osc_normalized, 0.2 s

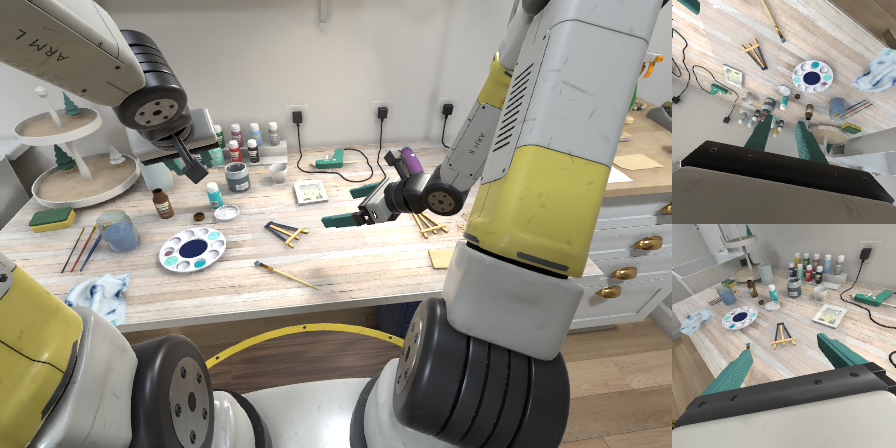R 570 -107 929, 57 63 -52, 76 -64 5, 110. L 514 175 1098, 66 11 -74, -25 96 -8, 40. Camera -53 -11 1411, 76 -10 -65, -13 -99 0

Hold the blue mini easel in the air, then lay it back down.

[0.108, 0.166, -0.201, -0.041, 0.074, 0.004, -1.00, -0.059, -0.176, -0.162, 0.071, 0.170, 0.118, 0.27]
